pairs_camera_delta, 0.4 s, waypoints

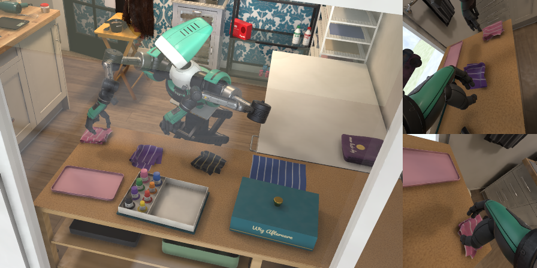R -472 -26 1837, 11 76 64, -88 37 -29, 54, tips 15 13 124, 24 81 125, 7 81 125, -10 40 66, -22 39 59. L -140 -14 1822, -7 80 59, 93 -17 34, 19, tips 15 -30 124, 23 -63 125, 6 -64 125, -10 -40 66, -21 -39 59. Base. Camera 1993, 7 -80 -59

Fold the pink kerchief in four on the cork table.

R: position x=-81 y=-18 z=+45 rotation rx=+3.1 ry=+27.9 rz=+3.4 grip=+1 thumb thumb_x=+0 thumb_y=+0 thumb_z=+0 index index_x=+0 index_y=+0 index_z=+0 middle middle_x=+0 middle_y=+0 middle_z=+0 ring ring_x=+0 ring_y=+0 ring_z=+0 little little_x=+0 little_y=+0 little_z=+0 | L: position x=+0 y=+0 z=+0 grip=+1 thumb thumb_x=+0 thumb_y=+0 thumb_z=+0 index index_x=+0 index_y=-1 index_z=+0 middle middle_x=+0 middle_y=+0 middle_z=+0 ring ring_x=+0 ring_y=+0 ring_z=+0 little little_x=+1 little_y=+0 little_z=+0 | base forward=+0 left=+0 turn_left=+0.0
